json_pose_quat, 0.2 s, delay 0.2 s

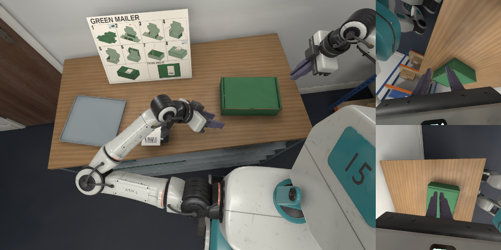R 528 -89 186, 13 15 -98, -99 -6 -14, 8. L 330 193 142, 22 -62 -75, 70 64 -32, 47. Base. Camera 46 234 819, 35 9 -93, 11 -99 -5
{"right": {"position": [0.528, -0.089, 0.186], "rotation": [0.097, -0.729, 0.677, 0.003], "gripper": 0.008}, "left": {"position": [0.330, 0.193, 0.142], "rotation": [0.226, 0.331, 0.876, -0.267], "gripper": 0.047}, "base": [0.000, 0.000, 0.000]}

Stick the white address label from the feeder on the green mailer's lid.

{"right": {"rotation": [0.098, -0.730, 0.677, 0.003], "gripper": 0.000}, "left": {"position": [0.283, 0.299, 0.147], "rotation": [0.209, 0.132, 0.896, -0.369], "gripper": 0.042}}
